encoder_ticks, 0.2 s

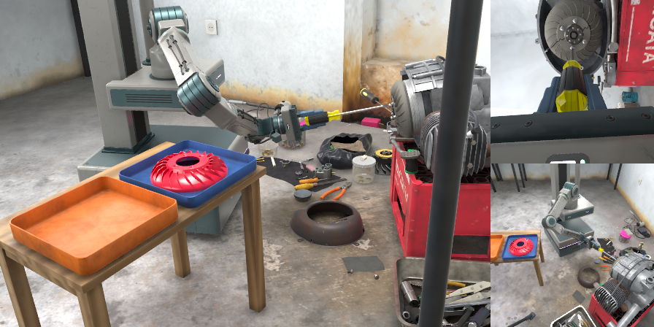R joints 61 106 39 119 -64 -81 35, 551 5 373, 97 13 18, 18 4 -98, 31. Torso joints 124. Base. Camera 746 -1589 952, -25 87 -42, 97 25 -6
2736,3259,2487,3398,1320,1130,2452,31,124,0,0,2048

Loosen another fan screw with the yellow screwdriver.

2745,3267,2492,3397,1311,1137,2790,21,124,0,0,2048
